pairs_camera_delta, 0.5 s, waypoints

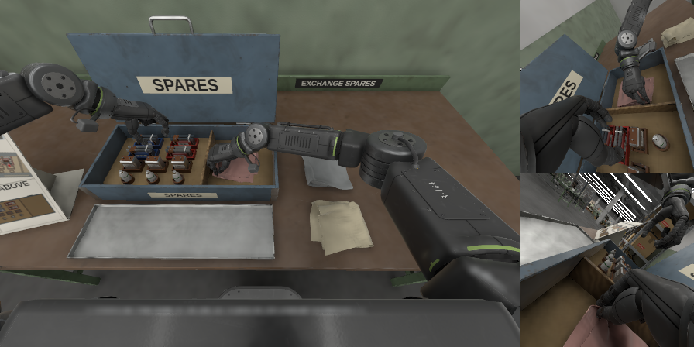R -139 -9 629, -28 55 79, -96 -16 -23, 0, tips 12 31 105, 21 40 105, 5 43 106, -9 36 47, -18 35 43. L -279 -98 516, 0 57 82, -77 52 -36, 40, tips 13 -13 104, 20 -66 105, 5 -66 105, -8 -34 55, -18 -33 50. Base. Head 0 55. Camera 548, 0 -57 -82

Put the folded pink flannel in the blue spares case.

R: position x=+2 y=-5 z=-7 rotation rx=-0.1 ry=+0.5 rz=-0.3 grip=+28 thumb thumb_x=+0 thumb_y=-12 thumb_z=-1 index index_x=-1 index_y=+20 index_z=+0 middle middle_x=+0 middle_y=+17 middle_z=-1 ring ring_x=+0 ring_y=-2 ring_z=+8 little little_x=+1 little_y=-2 little_z=+6 | L: position x=+0 y=+0 z=+0 grip=+1 thumb thumb_x=+0 thumb_y=+1 thumb_z=+0 index index_x=+0 index_y=+0 index_z=+0 middle middle_x=+0 middle_y=+0 middle_z=+0 ring ring_x=+0 ring_y=+0 ring_z=-1 little little_x=+0 little_y=+0 little_z=+0 | base forward=+0 left=+0 turn_left=+0.0
